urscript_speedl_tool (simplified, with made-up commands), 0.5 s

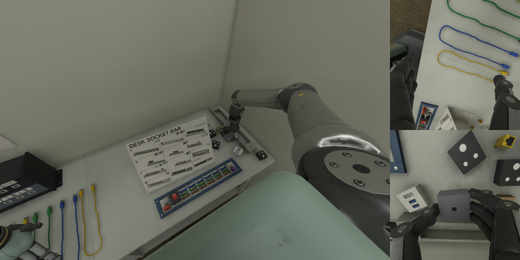R 218 765 585, 0 100 0, -58 0 81, 43, tips 0 -31 144, 23 29 147, 0 29 146, -23 29 146. L -503 627 31, 1 100 0, -71 1 70, 126, tips 0 76 145, 23 -74 147, 0 -74 147, -23 -74 147. Base. Head -30 50. Camera 838, 0 77 64, 100 0 0

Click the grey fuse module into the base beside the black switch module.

right: speedl(in_tool([0.208, -0.131, -0.117, 0.00, -0.01, 0.05]), a=5)
right: rq_move(197)
right: set_thumb([0.000, 0.000, 0.000])
right: set_index([0.000, 0.000, 0.000])
right: set_middle([0.000, 0.000, 0.000])
right: set_ring([0.000, 0.000, 0.000])
left: speedl(in_tool([0.000, -0.001, 0.000, 0.00, 0.00, 0.00]), a=5)
left: rq_move(0)
left: set_thumb([0.000, 0.000, 0.000])
left: set_index([0.000, 0.000, 0.000])
left: set_middle([0.000, 0.000, 0.000])
left: set_ring([0.000, 0.000, 0.000])
set_base([0.000, 0.000, 0.000])
set_head([0.00, 0.00])
